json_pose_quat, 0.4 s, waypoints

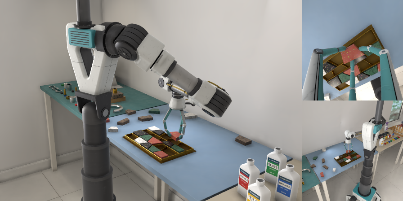R 413 -162 60, 0 0 -100, -99 -10 0, 50, tips 0 -32 199, 26 16 199, -28 16 199. Base. Camera -891 -990 752, 75 58 -31, 61 -79 0
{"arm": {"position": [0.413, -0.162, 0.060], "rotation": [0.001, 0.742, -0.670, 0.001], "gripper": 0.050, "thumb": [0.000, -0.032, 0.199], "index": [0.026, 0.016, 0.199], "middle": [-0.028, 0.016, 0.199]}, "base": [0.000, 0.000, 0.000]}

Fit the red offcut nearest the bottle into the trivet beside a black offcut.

{"arm": {"position": [0.413, -0.149, 0.051], "rotation": [-0.004, 0.776, -0.630, -0.001], "gripper": 0.036, "thumb": [0.000, -0.019, 0.196], "index": [0.014, 0.008, 0.196], "middle": [-0.013, 0.003, 0.194]}}
